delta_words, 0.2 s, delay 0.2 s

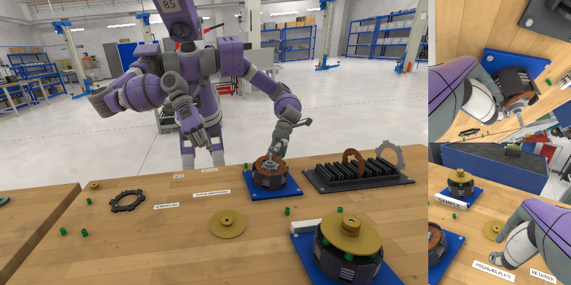R -40 273 581, 37 93 3, 7 0 -100, 9, tips 15 29 124, 15 64 126, 6 44 74, -10 40 66. L 176 362 645, -53 -12 -84, 16 -99 5, 5, tips 15 -33 125, 16 -62 125, 7 -44 72, -10 -40 65. Base. Camera 440, -4 41 91, 100 9 0

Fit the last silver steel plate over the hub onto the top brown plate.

R right 0 close 1t500500500i500501500m500500500r500500501 L right 13 up 23 away 24 tipaway 0 open 1t500500500i500500501m500500502r500500500 B500500500
